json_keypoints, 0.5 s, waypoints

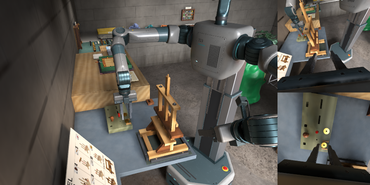R 613 -158 72, 0 0 -100, -94 35 0, 37. L 532 335 267, -27 -70 -66, -94 35 0, 60. Base. Camera 1054 623 759, -49 -71 -50, -81 58 -3
{"right": {"points": [613.1, -157.3, 192.1, 639.8, -167.4, 72.1, 586.8, -147.6, 72.0]}, "left": {"points": [563.3, 419.1, 346.4, 494.2, 348.5, 267.6, 568.8, 320.7, 267.3]}, "base": [0.0, 0.0, 0.000]}

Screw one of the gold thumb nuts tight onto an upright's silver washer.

{"right": {"points": [612.3, -158.7, 162.1, 639.0, -168.9, 42.1, 585.9, -149.1, 42.0]}, "base": [-0.1, -0.1, 0.000]}
